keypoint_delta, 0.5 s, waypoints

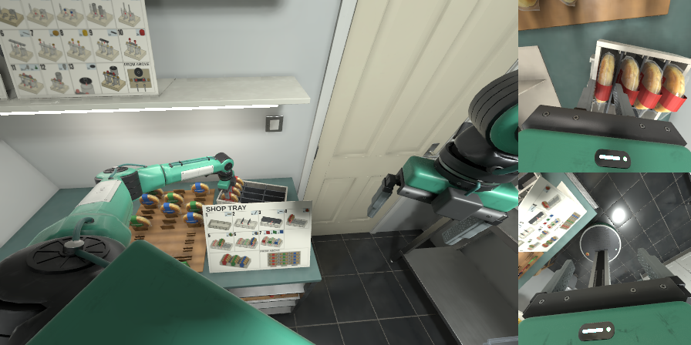R 272 284 171, 0 100 0, 90 0 -44, 110. L -158 709 593, 0 100 -3, 20 3 98, 32. Base. Head 26 43. Camera 809, 0 68 73, 100 0 0

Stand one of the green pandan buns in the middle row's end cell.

R500500500500500500500500500 L450461503498500503500501502 B500500500 E500500
